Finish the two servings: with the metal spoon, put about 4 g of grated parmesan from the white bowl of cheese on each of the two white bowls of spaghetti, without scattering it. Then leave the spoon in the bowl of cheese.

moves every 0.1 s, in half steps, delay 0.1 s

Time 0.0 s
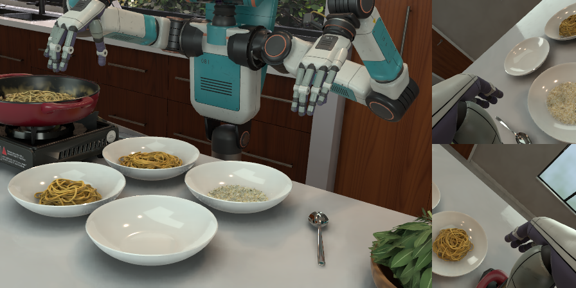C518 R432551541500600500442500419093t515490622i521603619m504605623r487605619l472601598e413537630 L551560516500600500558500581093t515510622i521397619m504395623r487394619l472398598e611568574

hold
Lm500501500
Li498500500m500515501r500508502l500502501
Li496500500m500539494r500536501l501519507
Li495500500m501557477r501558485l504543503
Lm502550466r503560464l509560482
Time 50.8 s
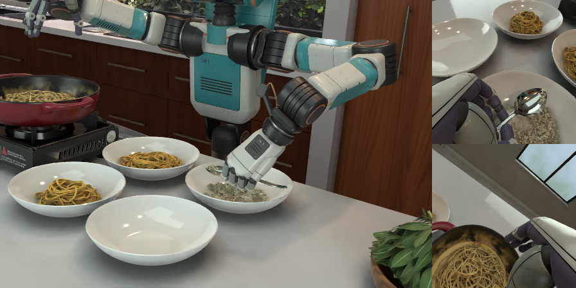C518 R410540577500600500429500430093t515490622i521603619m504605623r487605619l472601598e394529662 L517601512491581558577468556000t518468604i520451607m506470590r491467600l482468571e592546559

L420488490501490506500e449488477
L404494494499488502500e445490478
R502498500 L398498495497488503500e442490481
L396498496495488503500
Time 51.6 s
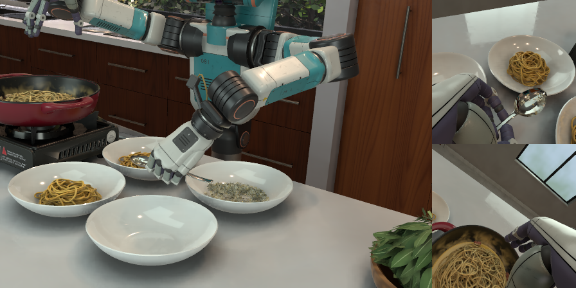C518 R410540577500600500429500430093t515490622i521603619m504605623r487605619l472601598e394529661 L476597507477579557570473566000t518468604i520451607m506470590r491467600l482468571e566543550

L403498496494488501500e421490494
L411498496497490503500e426492499
L434500497497492503500e443498501
L456498498496494501500
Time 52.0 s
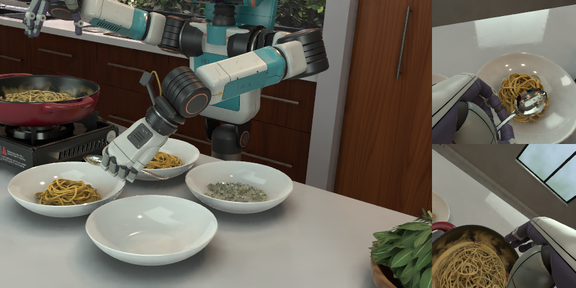C518 R410540577500600500429500430093t515490622i521603619m504605623r487605619l472601598e394529661 L455597506471580552564475573000t518468604i520451607m506470590r491467600l482468571e548542549

L479498499
hold
hold
hold
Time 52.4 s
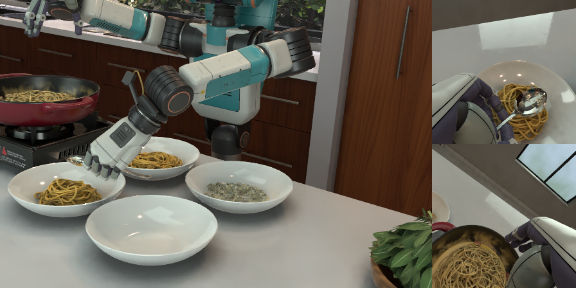C518 R410540577500600500429500430093t515490622i521603619m504605623r487605619l472601598e394529661 L448597506470581550562477575000t518468604i520451607m506470590r491467600l482468571e543542549

R501498504
hold
L503498497
L506498499
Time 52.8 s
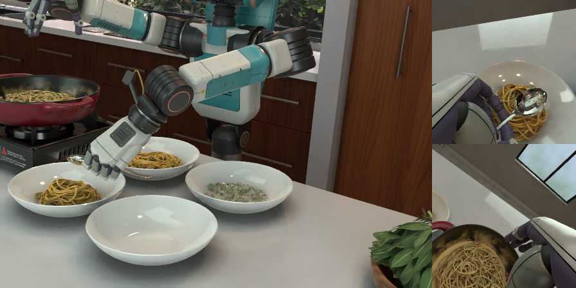C518 R410540578500600500429500430093t515490622i521603619m504605623r487605619l472601598e395530662 L448597506470581550562477575000t518468604i520451607m506470590r491467600l482468571e543542549

hold
L502498501
L500498500
L499498502
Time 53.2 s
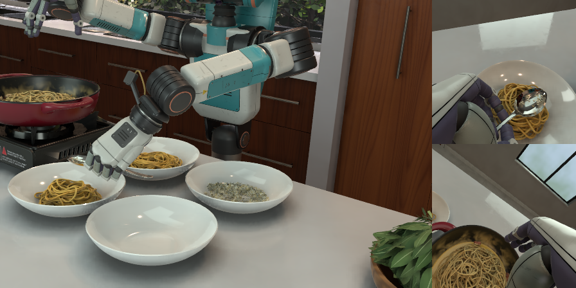C518 R410540577500600500429500430093t515490622i521603619m504605623r487605619l472601598e395530661 L449597506470581550562477575000t518468604i520451607m506470590r491467600l482468571e544542549

hold
hold
L500498500
hold
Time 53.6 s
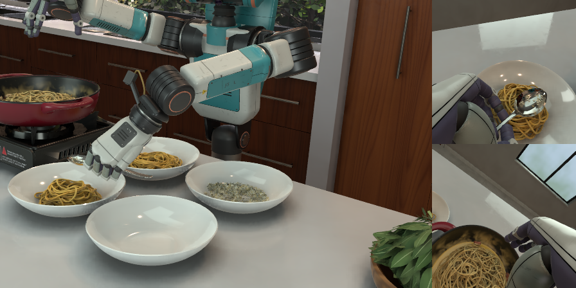C518 R410540577500600500429500430093t515490622i521603619m504605623r487605619l472601598e394530661 L449597506470581550562477575000t518468604i520451607m506470590r491467600l482468571e544541549

L500498500496504499500
L498494499489508496500
L493490496478516493500
L488486495469522489500
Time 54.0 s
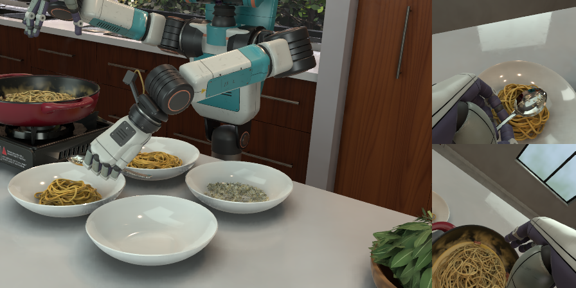C518 R410540577500600500429500430093t515490622i521603619m504605623r487605619l472601598e394530661 L449597505472583548564479574000t518468604i520451607m506470590r491467600l482468571e543541549

L488484495462526486500
L488482493458530485500
L486484493456532486500
L486482493456532486500
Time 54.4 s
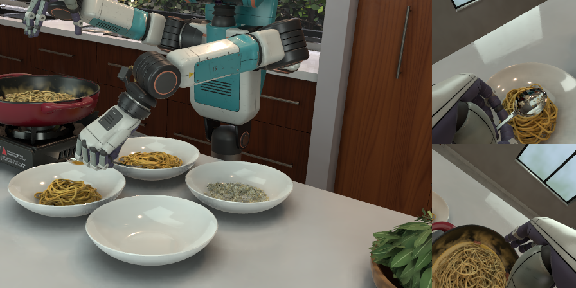C518 R410540577500600500429500430093t515490622i521603619m504605623r487605619l472601598e394530661 L447594503488596527576491564000t518468604i520451607m506470590r491467600l482468571e539537551

L486484493455532484500e484470512
L488484493453532484500e484468510
L488486501453532493500e503474505
L491488504453532501500e529488499
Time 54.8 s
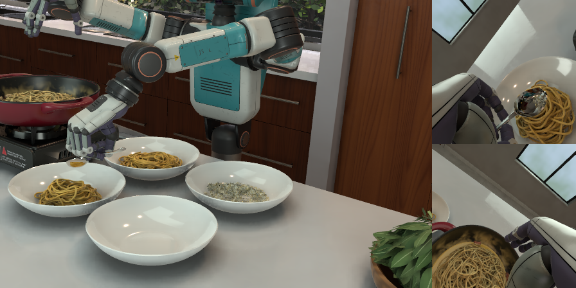C518 R410540577500600500429500430093t515490622i521603619m504605623r487605619l472601598e394529662 L444592500501600498588500548000t518468604i520451607m506470590r491467600l482468571e535531553

L494490508454534505500e538500495
L492488508454534507500e537506493
L489490507454534507500e532504495
L489492507454532507500e528506496
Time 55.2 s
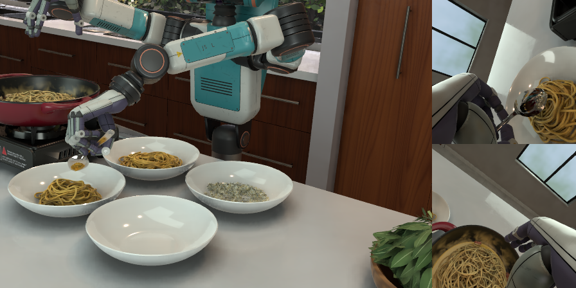C518 R410540577500600500429500430093t515490622i521603619m504605623r487605619l472601598e394529661 L442589500495591460597514518000t518468604i520451607m506470590r491467600l482468571e542530552

L494492508458530506500
L495494505464526504500
L496494501474518504500
L499498502482512502500
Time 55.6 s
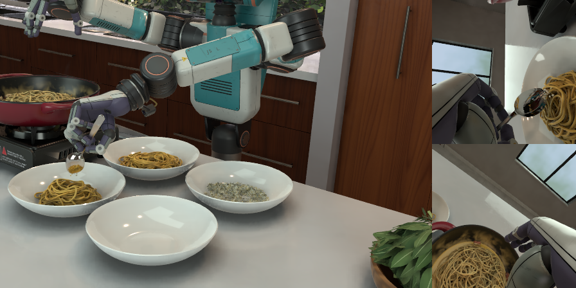C518 R410540577500600500429500430093t515490622i521603619m504605623r487605619l472601598e394529662 L439586500479574436598519490000t518468604i520451607m506469590r491467600l482468571e548533551

L502496501490508502500
L504498499
L520496499504500501500
L541494501510500500500
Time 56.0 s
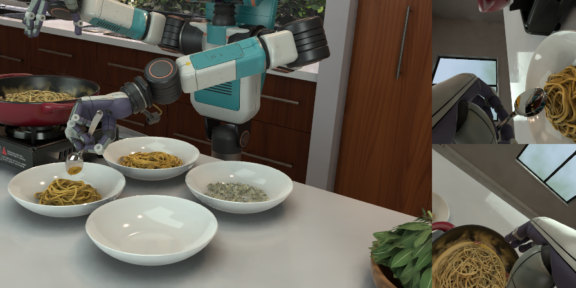C518 R410540577500600500429500430093t515490622i521603619m504605623r487605619l472601598e394529662 L439586500473568432596520482000t518468604i520451607m506469590r491467600l482468571e550536550

L548492501512502499500
L539492501510502500500
R500500500 L531496501510502498500
L531496501510502498500
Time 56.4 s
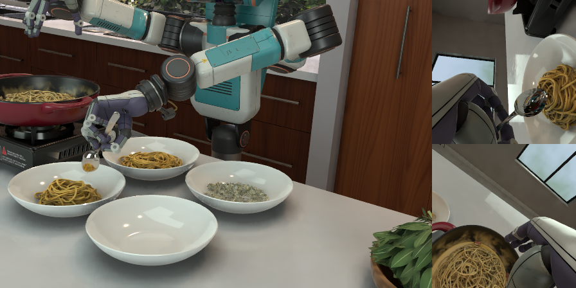C518 R410540577500600500429500430093t515490622i521603619m504605623r487605619l472601598e394529662 L448585500473573437596521483000t518468605i520451607m506469590r491467600l482468571e556529552

L531492501508500500500e508464515
R500498502 L531494501508500500500e528498504
R501500498 L533498498508500500500e544528494
L553496500514502499500e573562489
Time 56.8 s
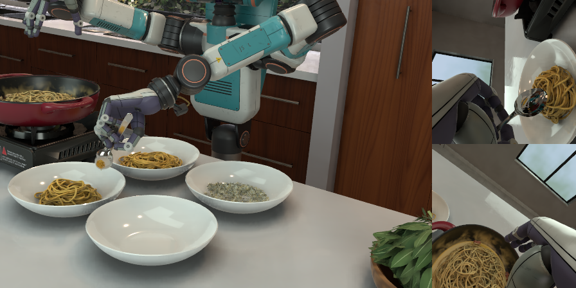C518 R410541578500600500429500430093t515490622i521603619m504605623r487605619l472601598e394529662 L454585501473577443596522484000t518468605i520451607m506469590r491467600l482468571e559522555

L591500503526504498500e608590495
L620502504534506498500e613586508
L628504505537506499500e597560520
L620510504535506500500
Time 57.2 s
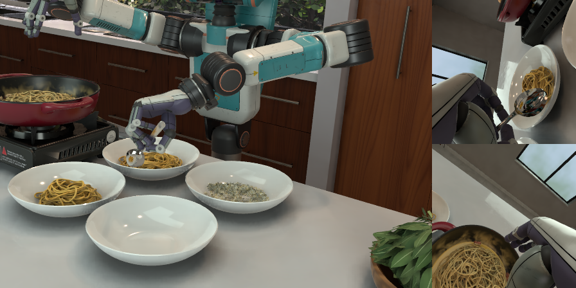C518 R410541577500600500429500430093t515490622i521603619m504605623r487605619l472601598e394529662 L468585501473585454596523485000t518468605i520451607m506469590r491467600l482468571e579537554

L611516500531506499500
L606524496526504498500
L601528491520502497500
L584528490514502499500
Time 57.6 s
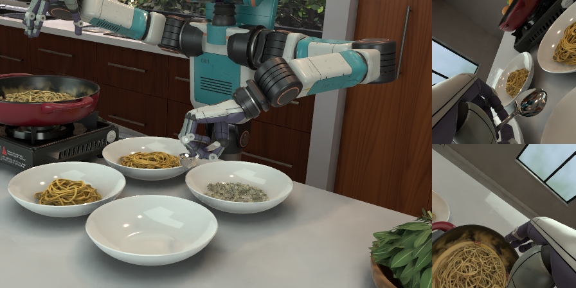C518 R410541577500600500429500430093t515490622i521603619m504605623r487605619l472601598e394529662 L497588502471593479596526487000t518468605i520451607m506469590r491467600l482468571e594546560

L562522492510502500500
L535514494
L516504496
hold
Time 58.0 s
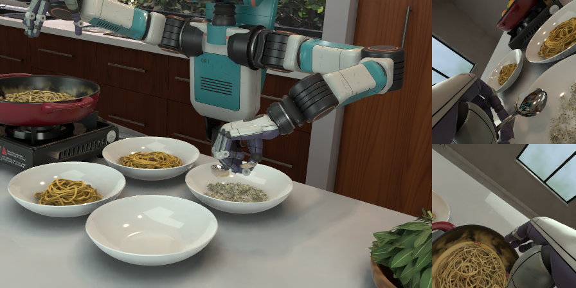C518 R410541577500600500429500430093t515490622i521603619m504605623r487605619l472601598e394529662 L511593500471595486595527488000t518468605i520451607m506469590r491467600l482468571e599550563

hold
hold
L500498502
R500498502
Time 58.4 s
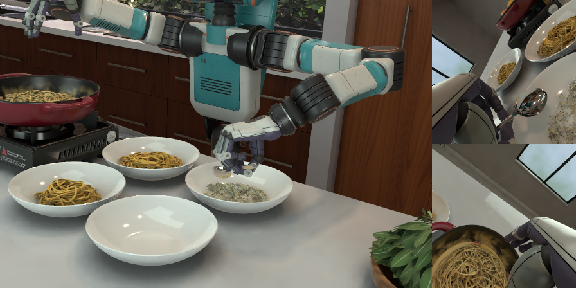C518 R410541577500600500429500430093t515490622i521603619m504605623r487605619l472601598e394529662 L512594500472595487596527488000t518468605i520451607m506469590r491467600l482468571e599550563

L495500503
L495500503
hold
hold
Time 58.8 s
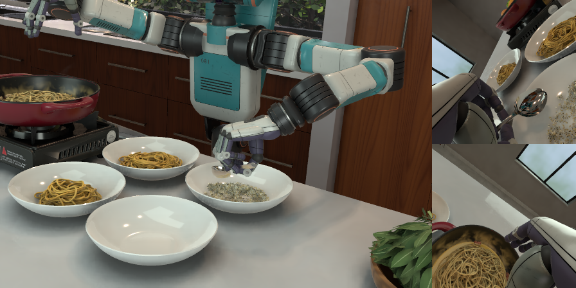C518 R410541577500600500429500430093t515490622i521603619m504605623r487605619l472601598e394529662 L511594501472595486596527488000t518468605i520451607m506469590r491467600l482468571e599550563

hold
L500520502
L503540503501500498500e497504497
L505552503e498508499
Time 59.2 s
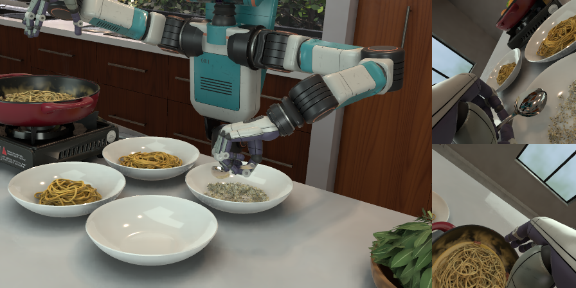C518 R410540577500600500429500430093t515490622i521603619m504605623r487605619l472601598e394529662 L511595501472595486596527488000t518468605i520451607m506469590r491467600l482468571e599550562

L505550505e500512498
L509542510500502502500e507512504
L511524514503502505500
L523516527509504512500
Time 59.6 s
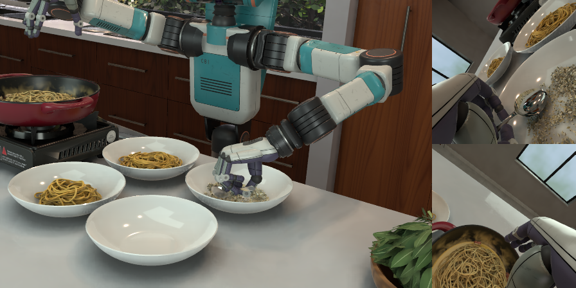C518 R410541577500600500429500430093t515490622i521603619m504605623r487605619l472601598e394530661 L512606502472595487596526488000t518468605i520451607m506469590r491467600l482468571e599552562

L534512541514504515500
L540508548515502511500
L536504549515498501500
L522502534513494487500
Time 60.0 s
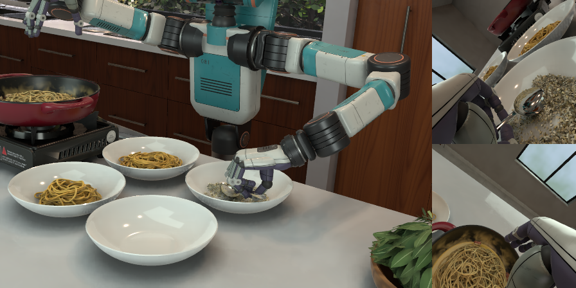C518 R410540577500600500429500430093t515490622i521603619m504605623r487605619l472601598e394530661 L518609510464593496593536489000t518468605i520451607m506469590r491467600l482468571e606555567

L510500516513490476500
L504498507514488470500
R500498502 L501496506515488468500
L503496505515488468500
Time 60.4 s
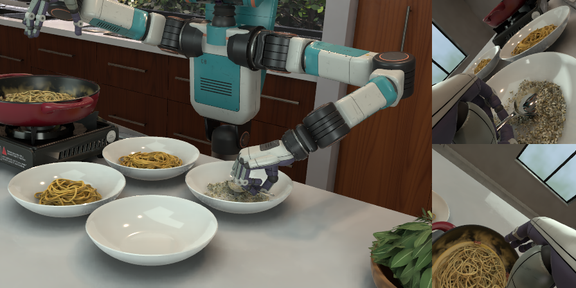C518 R410541577500600500429500430093t515490622i521603619m504605623r487605619l472601598e394530662 L522610515475597503597525497000t518468605i520451607m506469590r491467600l482468571e608554569

L505500503515488470500e479480480
L505500503515488470500
L505496503515488470500
L505496503518488471500
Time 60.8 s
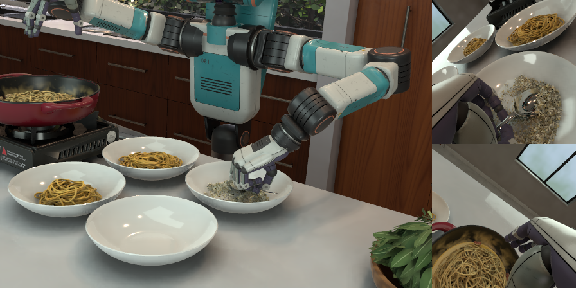C518 R410540577500600500429500430093t515490622i521603619m504605623r487605619l472601598e395529661 L523609516501599515600498508000t518468605i520451607m506469590r491467600l482468571e603551566

L502496501520490473500
L500494500523492474500
L498490499525492476500
L485480495527494485500
